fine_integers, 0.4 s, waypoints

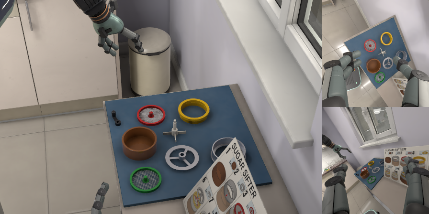R 450 -189 339, 34 94 -7, 88 -34 -34, 126, tips 0 -75 146, 12 74 147, -12 74 147. L 291 402 315, 35 26 -90, 93 -19 30, 74, tips 0 50 146, 12 -41 147, -12 -41 147. Camera 648 -853 1266, -14 72 -67, 98 19 0
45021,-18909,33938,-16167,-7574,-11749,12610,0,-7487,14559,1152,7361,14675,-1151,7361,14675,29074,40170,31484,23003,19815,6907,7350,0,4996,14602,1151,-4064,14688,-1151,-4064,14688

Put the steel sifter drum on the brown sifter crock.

45027,-18907,33938,-16159,-7578,-11758,12610,0,-7487,14560,1152,7360,14675,-1151,7360,14675,29045,40157,31522,22995,19813,6920,4244,0,3555,14603,1151,-2073,14695,-1151,-2074,14695
